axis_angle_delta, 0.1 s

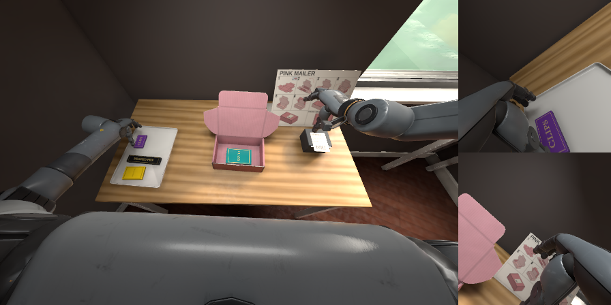R 504 -272 1138, 30 3 -95, 95 11 31, 96, tips 17 -13 122, 29 105 124, 6 107 124, -18 107 121. L 563 519 879, -3 0 -100, -99 -12 3, 96, tips 17 13 122, 29 -105 124, 6 -106 125, -18 -106 121. Base. Head 3 61. Camera 115 3 1540, 48 2 -88, 4 -100 0

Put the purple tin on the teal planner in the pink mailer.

right position: 0.0 0.0 0.0; thumb: 0.0 0.0 0.0; index: 0.0 0.2 -0.1; middle: 0.0 0.0 0.0; ring: 0.0 0.0 0.0
left position: 0.1 0.4 -3.3; rotation: 0.00 0.00 -1.00 5.0; thumb: 0.0 0.0 0.0; index: 0.0 0.0 0.0; middle: 0.0 0.0 0.0; ring: 0.0 0.0 0.0
base: 0.0 0.0 0.0
